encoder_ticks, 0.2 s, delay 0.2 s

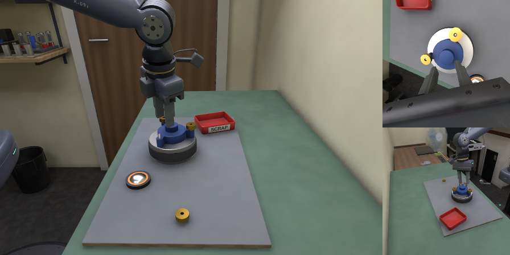R joints 14 44 68 13 68 143, 587 -80 118, 4 20 -98, 32 -93 -18, 38. Torso joints 480. Camera 496 -612 365, 25 85 -46, 95 -30 -3
2204,2554,2827,2196,2822,3677,38,480

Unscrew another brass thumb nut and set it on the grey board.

2082,2547,2819,2054,2820,3927,38,480
